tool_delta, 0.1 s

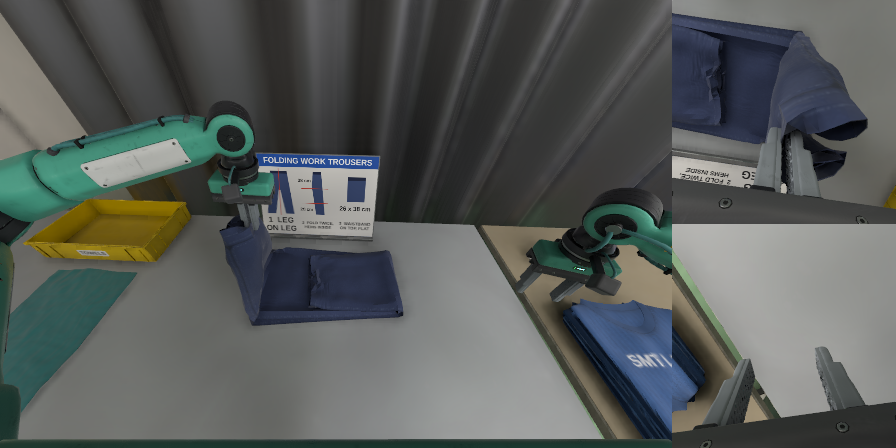R 438 429 265, 1 100 0, -95 1 32, 55. L -187 343 379, -8 100 0, -100 -8 -1, 6. Base. Head 0 42. Camera 630, 0 67 74, 100 -1 0

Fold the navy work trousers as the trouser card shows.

R498494503500500501500 L500492498499500500501 B501456501 E500500
